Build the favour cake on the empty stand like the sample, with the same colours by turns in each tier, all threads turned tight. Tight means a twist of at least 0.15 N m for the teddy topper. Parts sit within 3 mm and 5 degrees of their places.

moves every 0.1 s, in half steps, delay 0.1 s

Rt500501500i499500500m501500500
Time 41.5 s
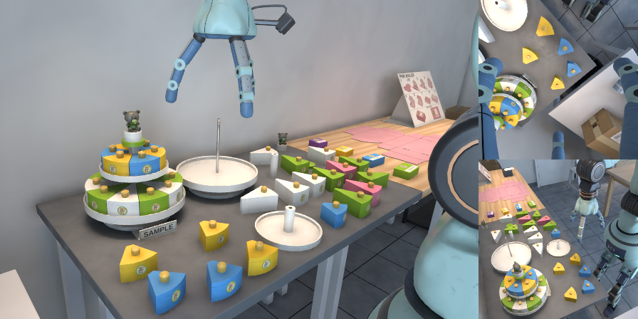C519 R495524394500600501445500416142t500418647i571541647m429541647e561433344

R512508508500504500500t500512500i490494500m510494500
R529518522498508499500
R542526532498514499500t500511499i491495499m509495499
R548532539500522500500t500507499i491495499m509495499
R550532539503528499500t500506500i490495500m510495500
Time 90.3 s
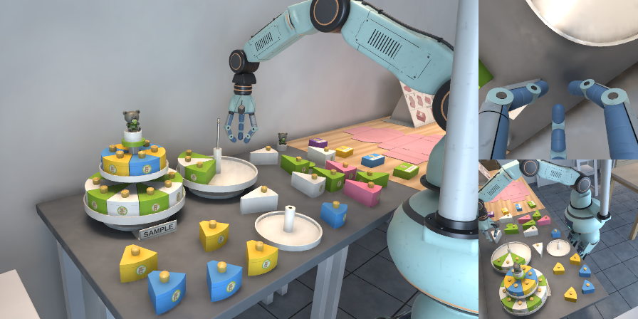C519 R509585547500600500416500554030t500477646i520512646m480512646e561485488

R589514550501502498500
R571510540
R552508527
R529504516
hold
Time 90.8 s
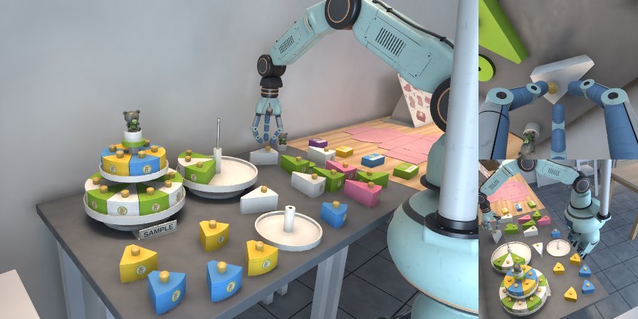C519 R531588559500600500416500555030t500477646i520512646m480512646e571483495

hold
hold
hold
R501516503t500503500i498498500m503498500
R501530504t500503499i497498499m503498499
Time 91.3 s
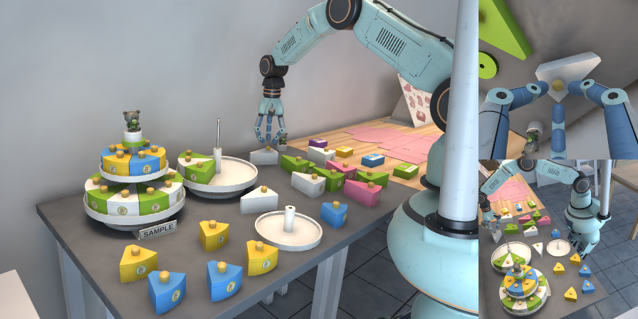C519 R532589559500600500417500555030t500477646i520512646m480512646e572483495

R501530504t500504500i497498500m503498500
R500522500t500504500i492496500m508495500
R501514498i493496501m507496501
R500508500t500504500i497498500m503498500
R500504500t500504500i497498500m503498500
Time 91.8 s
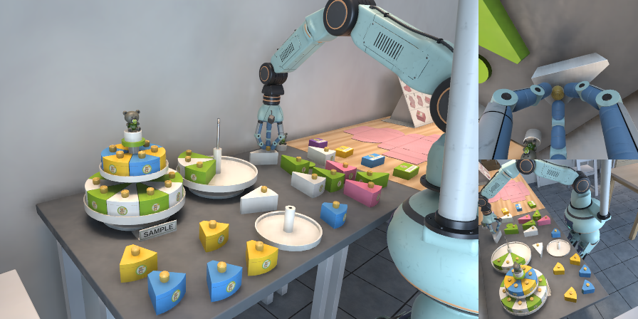C519 R532595560500600500417500555016t500482646i513508646m487508647e571487497

Rt500501500i497499499m503498499
Rt500504498i492495496m508495496
Rt500508495i487492492m513493492
R500498500t500510495i486492492m514492492
R500482500
R497460497500498500500i487493493
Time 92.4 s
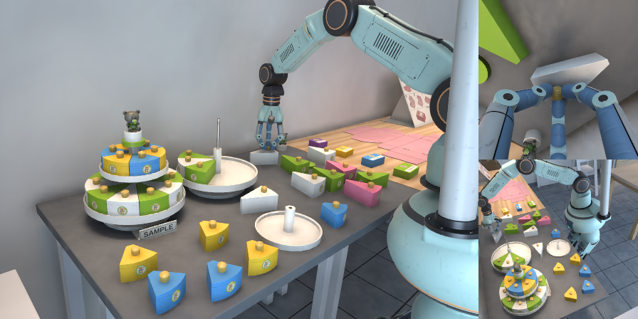C519 R532595560501600500417501555011t500484646i511506646m489506646e571487497

R481438488499490502500
R462426475499480502500
R439438461500458500500
R424458450500436500500
R420476447500426500500
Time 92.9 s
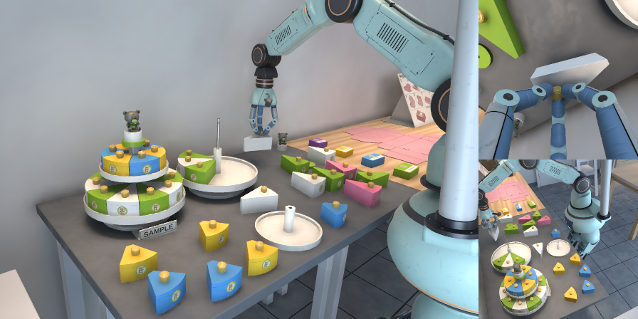C519 R522579553500600500406500533011t500484646i511506646m489506646e569479491

R427488453500424500500
R434496458500424500500
R434500456499424502500
R434502456499424502500
R434500458500424500500
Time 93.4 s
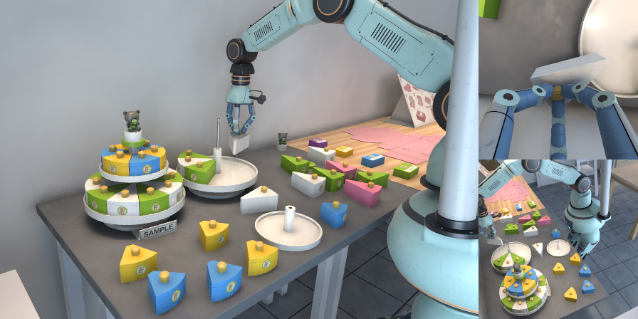C519 R503577540500600500407500462011t500484646i511506646m489506646e560480484

R431500455500424500500
R427502451499424502500
R420504447499428502500
R417508446500438500500
R431512455500462500500
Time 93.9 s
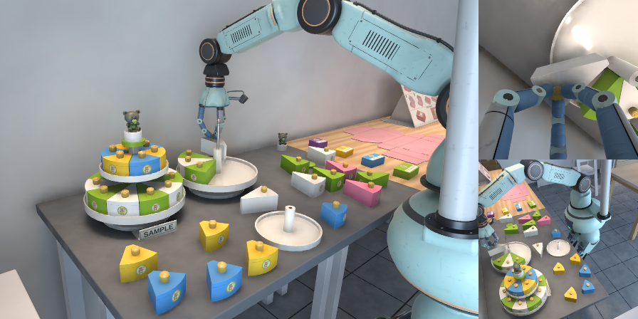C519 R482577527500600500454500411011t500484646i511506646m489506646e550487478

R454516468
R478510484
hold
hold
hold
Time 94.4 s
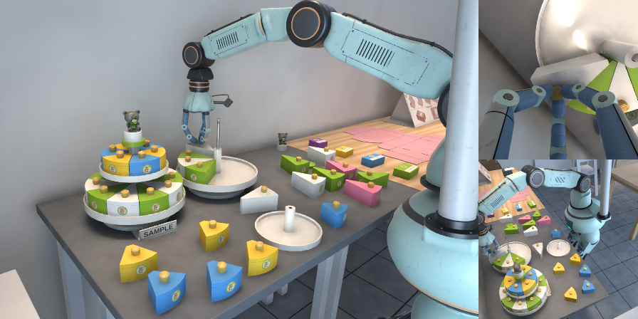C519 R474580521500600500464500407011t500484646i511506646m489506646e544494475

R502502494
R504504487
R504504487501500498500
R502506492
R501514496
